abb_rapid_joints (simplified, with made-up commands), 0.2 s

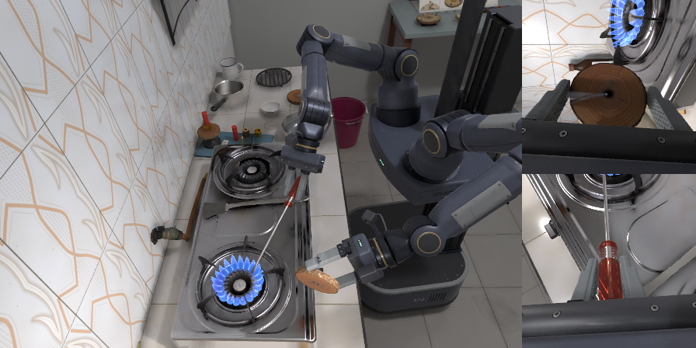R joints -18 70 52 75 98 -47 34, 504 271 196, 37 51 -78, 81 -58 0, 25. L joints 103 34 67 105 84 14 -56, 485 546 227, 94 6 -35, -35 1 -94, 92. Torso joints 480. Base. Camera 569 955 932, 1 -73 -69, -99 8 -11
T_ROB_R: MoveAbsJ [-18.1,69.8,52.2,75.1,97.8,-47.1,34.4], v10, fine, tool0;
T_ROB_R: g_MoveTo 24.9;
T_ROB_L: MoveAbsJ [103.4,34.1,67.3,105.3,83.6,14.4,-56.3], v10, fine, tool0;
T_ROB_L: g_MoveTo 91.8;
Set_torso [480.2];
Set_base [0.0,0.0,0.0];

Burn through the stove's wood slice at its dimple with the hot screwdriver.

T_ROB_R: MoveAbsJ [-18.0,69.7,52.2,75.2,97.7,-47.0,34.5], v10, fine, tool0;
T_ROB_R: g_MoveTo 0.2;
T_ROB_L: MoveAbsJ [103.5,34.1,67.3,105.3,83.6,14.4,-56.4], v10, fine, tool0;
T_ROB_L: g_MoveTo 82.1;
Set_base [-0.1,0.0,0.0];
